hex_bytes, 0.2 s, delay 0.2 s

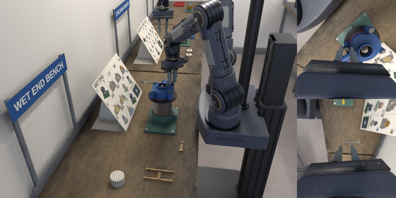R 68 486 1540, 0 100 0, -100 0 3, 25. L 102 664 1265, 0 100 0, -82 0 -57, 21. Base. Camera 888, -2 52 85, 100 3 0

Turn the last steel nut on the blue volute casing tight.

800800800800800800C628007FF7FF8007F5274CE8800800800
